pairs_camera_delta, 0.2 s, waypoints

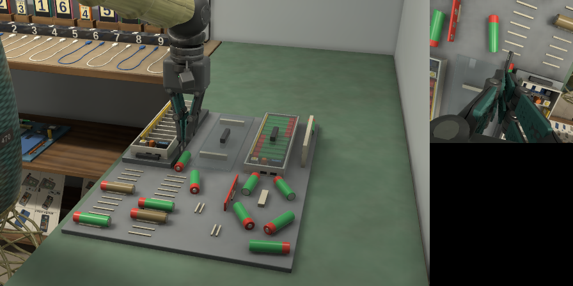R -56 -27 1061, -2 91 41, -97 -12 21, 3. Camera 541, 1 -90 -44

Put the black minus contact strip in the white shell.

position x=-12 y=-23 z=+45 rotation rx=+0.4 ry=+0.0 rz=+0.1 grip=-3
